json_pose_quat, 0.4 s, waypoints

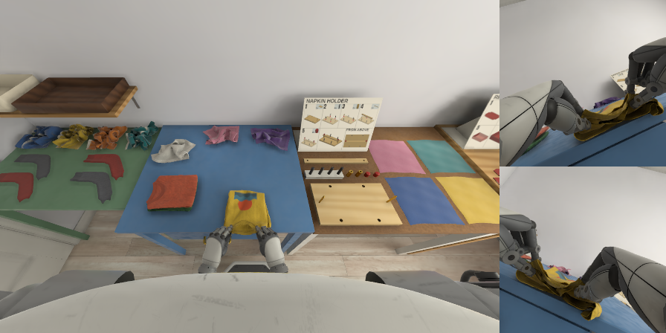R 314 -34 820, 73 35 -58, 62 1 79, 0, tips 17 42 136, 18 58 136, 7 49 68, -11 47 60. L 313 81 818, 74 -34 -59, -62 0 -78, 0, tips 17 -44 135, 17 -62 137, 7 -48 68, -11 -47 60. Base. Head 0 54. Camera 123 -1 1529, 59 0 -81, 0 -100 0
{"right": {"position": [0.314, -0.034, 0.820], "rotation": [0.192, 0.570, 0.683, 0.415], "gripper": 0.000, "thumb": [0.017, 0.042, 0.136], "index": [0.018, 0.058, 0.136], "middle": [0.007, 0.049, 0.068], "ring": [-0.011, 0.047, 0.060]}, "left": {"position": [0.313, 0.081, 0.818], "rotation": [0.195, -0.575, 0.680, -0.411], "gripper": 0.000, "thumb": [0.017, -0.044, 0.135], "index": [0.017, -0.062, 0.137], "middle": [0.007, -0.048, 0.068], "ring": [-0.011, -0.047, 0.060]}, "base": [0.000, 0.000, 0.000], "head": [0.001, 0.943]}

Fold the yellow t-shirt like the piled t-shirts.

{"right": {"position": [0.334, -0.035, 0.858], "rotation": [0.160, 0.591, 0.690, 0.386], "thumb": [0.020, 0.065, 0.127], "index": [0.021, 0.036, 0.128], "middle": [0.007, 0.048, 0.068], "ring": [-0.011, 0.046, 0.060]}, "left": {"position": [0.332, 0.082, 0.857], "rotation": [0.164, -0.596, 0.687, -0.382], "thumb": [0.020, -0.064, 0.128], "index": [0.022, -0.037, 0.128], "ring": [-0.011, -0.046, 0.060]}}
